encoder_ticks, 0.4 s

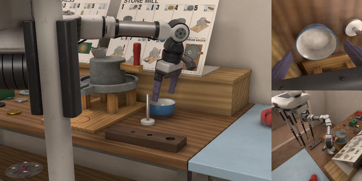R joints -17 98 97 78 89 95 43, 810 -177 78, 5 22 -98, -97 23 0, 110. Torso joints 572. Camera -526 -517 435, 92 30 -24, 31 -95 -1
1855,3165,3147,2939,3063,3126,2536,110,572

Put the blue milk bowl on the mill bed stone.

1848,3142,3167,2943,3082,3100,2536,110,572
